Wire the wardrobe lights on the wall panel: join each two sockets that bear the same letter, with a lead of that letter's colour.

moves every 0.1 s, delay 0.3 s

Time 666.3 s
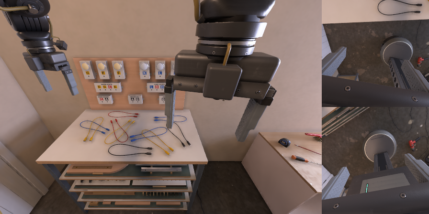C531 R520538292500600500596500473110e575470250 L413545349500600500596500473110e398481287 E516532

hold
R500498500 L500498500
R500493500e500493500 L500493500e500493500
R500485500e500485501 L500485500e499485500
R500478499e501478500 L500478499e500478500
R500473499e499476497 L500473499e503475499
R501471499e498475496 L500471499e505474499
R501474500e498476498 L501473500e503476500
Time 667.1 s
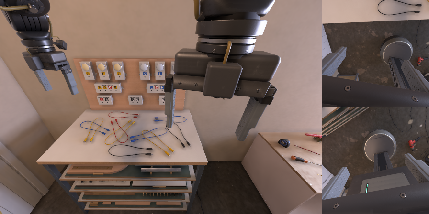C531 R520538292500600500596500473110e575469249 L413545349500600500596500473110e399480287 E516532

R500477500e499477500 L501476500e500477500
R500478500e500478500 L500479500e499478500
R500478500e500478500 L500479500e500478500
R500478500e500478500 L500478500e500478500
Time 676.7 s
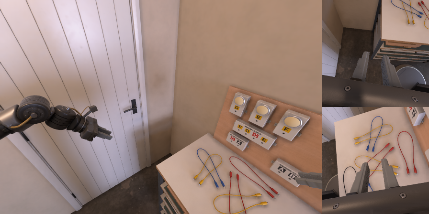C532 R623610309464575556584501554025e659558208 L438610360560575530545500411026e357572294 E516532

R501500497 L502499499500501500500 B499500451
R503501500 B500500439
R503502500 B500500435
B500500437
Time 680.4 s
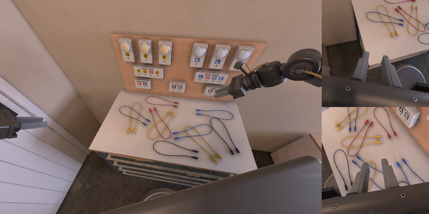C550 R570609363442576529545501589025e649552293 L382603318539574555582500442026e343566222 E487550

R505560522499490494500
R505559523500490496500e473519532
R505559523500491498500
R505559524501491500500
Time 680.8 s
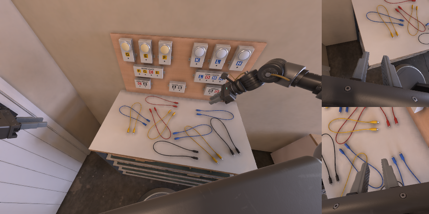C550 R573632371448583518533501594025e641558305 L383604317539574554582500442026e343566221 E487550

R504558523501491502500
R503553522501491503500
R503542517501493503500
R502528512501495502500
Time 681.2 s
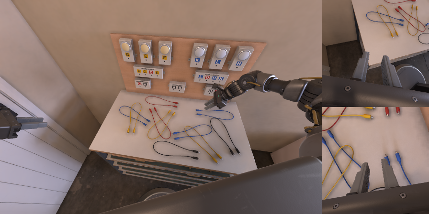C550 R574655380447584511521501598025e629567317 L382604317539574554582500442026e343566222 E487550

R501514506501498501500
hold
hold
hold
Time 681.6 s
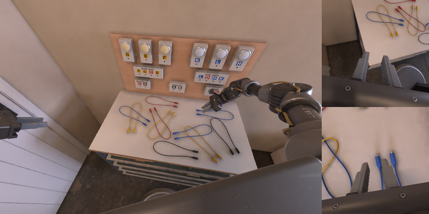C550 R575671386443582506511501599025e615578326 L382604317539574554582500442026e343566221 E487550

hold
R497505501
R495511501
R492518501
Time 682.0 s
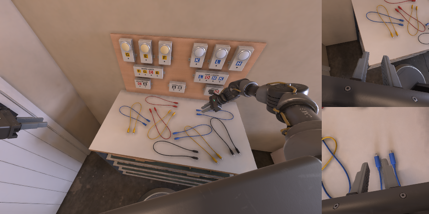C550 R575671387443582507512500599025e613579327 L382604318539574555582500442026e343566222 E487550

R493522501
R494523501
R498521500
R500515501
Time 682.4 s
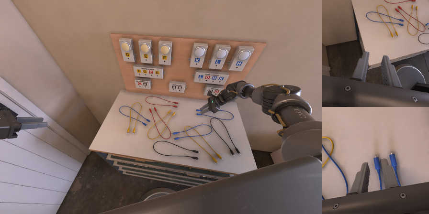C550 R573676387443582506512500599025e610581327 L382604318539574555582500442026e343566222 E487550

R500510500
R500505500
R500502500501501500475
hold
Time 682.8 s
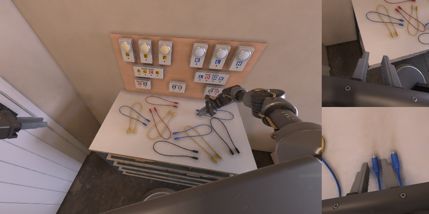C550 R572683387443582506512500599025e604587328 L383604317539574554582500442026e343566222 E487550

R501499500500500500500
hold
hold
hold
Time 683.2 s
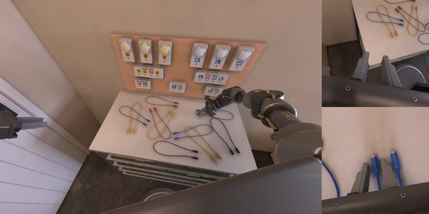C550 R572684387443582507512500599012e603588328 L382604318539574555582500442026e343566222 E487550

hold
R500500500
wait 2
R500490500
R500477500500502500500
R502460500500510499500e545470486
